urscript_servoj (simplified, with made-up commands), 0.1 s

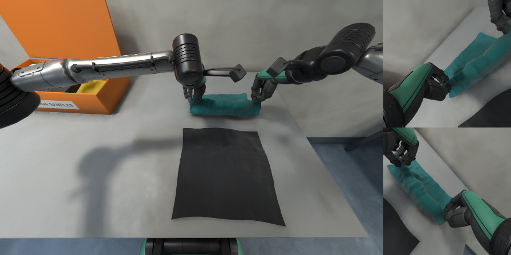R joints 85 71 -63 122 67 -71 37, 530 -223 75, -2 -1 -100, 97 24 -2, 0, tips 15 44 122, 18 58 125, 3 55 124, -13 52 121, -27 53 109. L joints 105 27 -88 107 54 -81 73, 542 -22 57, 0 2 -100, -99 17 0, 0, tips 15 -45 121, 19 -58 125, 4 -56 124, -13 -53 122, -27 -55 110. Torso joints 142. Base. Head 0 38. Camera 197 0 369, 60 0 -80, 0 -100 0
right: servoj([1.4802, 1.2348, -1.1037, 2.1312, 1.1659, -1.2339, 0.6497])
right: rq_move(255)
right: set_thumb([0.015, 0.044, 0.122])
right: set_index([0.018, 0.058, 0.125])
right: set_middle([0.003, 0.055, 0.124])
right: set_ring([-0.013, 0.052, 0.121])
right: set_little([-0.027, 0.053, 0.109])
left: servoj([1.8258, 0.4658, -1.5437, 1.8740, 0.9502, -1.4085, 1.2756])
left: rq_move(255)
left: set_thumb([0.015, -0.045, 0.121])
left: set_index([0.019, -0.058, 0.125])
left: set_middle([0.004, -0.056, 0.124])
left: set_ring([-0.013, -0.053, 0.122])
left: set_little([-0.027, -0.055, 0.110])
set_torso([0.142])
set_base([0.000, 0.000, 0.0000])
set_head([-0.0007, 0.6649])

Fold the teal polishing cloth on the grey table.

right: servoj([1.5166, 1.2060, -1.1593, 2.0806, 1.1562, -1.2037, 0.6410])
right: set_thumb([0.020, 0.072, 0.107])
right: set_index([0.020, 0.038, 0.117])
right: set_middle([0.005, 0.049, 0.121])
left: servoj([1.8182, 0.4654, -1.5409, 1.8372, 0.9492, -1.3818, 1.2499])
left: set_thumb([0.019, -0.069, 0.108])
left: set_index([0.020, -0.041, 0.117])
left: set_middle([0.004, -0.049, 0.120])
left: set_ring([-0.013, -0.053, 0.121])
set_base([0.000, 0.000, -0.0003])
set_head([0.0012, 0.6654])
